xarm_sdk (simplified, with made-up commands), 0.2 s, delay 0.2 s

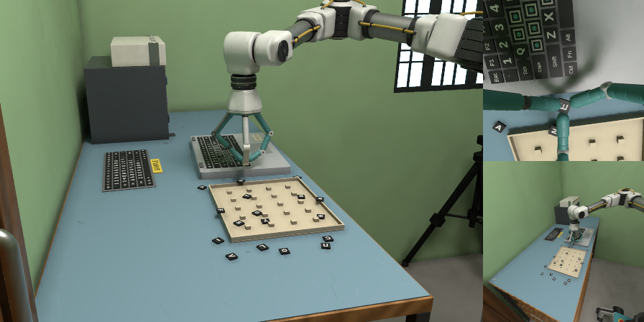R 576 -319 21, -1 1 -100, -80 61 1, 13, tips 0 -10 166, 13 7 168, -12 6 168. Base. Camera 796 733 415, -19 -93 -33, -98 20 0
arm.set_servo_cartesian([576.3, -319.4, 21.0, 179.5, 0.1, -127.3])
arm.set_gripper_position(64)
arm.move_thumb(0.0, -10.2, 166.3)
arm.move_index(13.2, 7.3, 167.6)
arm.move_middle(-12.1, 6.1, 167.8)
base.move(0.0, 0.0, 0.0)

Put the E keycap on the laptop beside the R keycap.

arm.set_servo_cartesian([613.3, -419.9, 14.6, 180.0, 0.0, -103.8])
arm.set_gripper_position(0)
arm.move_thumb(0.0, -7.3, 164.7)
arm.move_index(7.3, 4.7, 165.0)
arm.move_middle(-6.1, 3.7, 164.5)
